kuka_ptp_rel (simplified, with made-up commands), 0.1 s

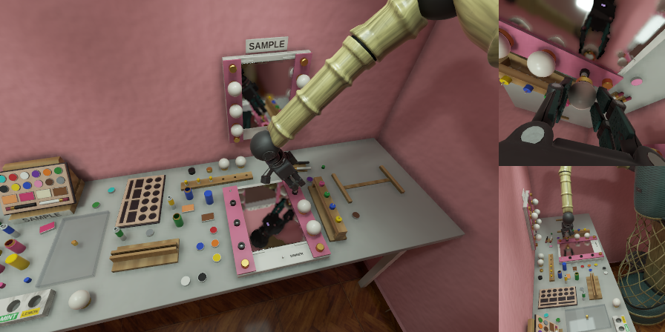R joints 104 24 34 103 87 71 -9, 665 -265 913, -7 -53 -85, 99 -12 0, 44. Torso joints 845. Camera 255 126 1541, 62 -32 -72, -46 -89 0

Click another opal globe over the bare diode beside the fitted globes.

PTP_REL {A1 -0.21, A2 0.11, A3 -0.19, A4 0.05, A5 -0.31, A6 -0.22, A7 0.16}
GRIP(34.1)
